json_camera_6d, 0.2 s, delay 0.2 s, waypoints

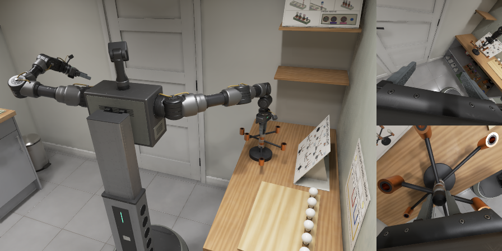R 472 36 1881, 6 86 50, -67 40 -62, 30. L -674 -326 1976, 79 28 55, 48 30 -83, 110. Base. Camera 1186, -5 -86 -50
{"right": {"position": [0.472, 0.036, 1.881], "rotation": [0.738, 0.302, -0.604, -0.673, 0.404, -0.620], "gripper": 0.030}, "left": {"position": [-0.674, -0.326, 1.976], "rotation": [0.391, -0.915, -0.101, 0.478, 0.296, -0.827], "gripper": 0.110}, "base": [0.000, 0.000, 0.000]}

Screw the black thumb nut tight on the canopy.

{"right": {"position": [0.472, 0.035, 1.882], "rotation": [-0.113, 0.504, -0.856, -0.992, -0.007, 0.126], "gripper": 0.022}, "left": {"position": [-0.674, -0.328, 1.975], "rotation": [0.391, -0.915, -0.101, 0.479, 0.296, -0.827], "gripper": 0.110}, "base": [0.000, 0.000, 0.000]}
